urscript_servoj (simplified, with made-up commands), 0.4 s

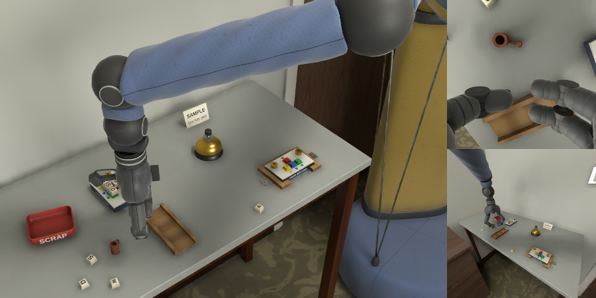R joints 82 28 110 75 72 -1 -17, 478 -929 51, -2 1 -100, -100 -5 2, 17, tips 0 -21 159, 15 19 160, -15 19 160. Torso joints 821. Camera 1293 -825 919, -77 7 -64, 9 100 0
servoj([1.4382, 0.4844, 1.9280, 1.3091, 1.2568, -0.0231, -0.2893])
rq_move(226)
set_thumb([0.000, -0.021, 0.159])
set_index([0.015, 0.019, 0.160])
set_middle([-0.015, 0.019, 0.160])
set_torso([0.821])

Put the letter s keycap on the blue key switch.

servoj([1.4088, 0.6439, 1.9608, 0.9582, 1.2473, 0.0560, -0.6136])
set_index([0.015, 0.018, 0.159])
set_middle([-0.015, 0.020, 0.160])
set_torso([0.817])
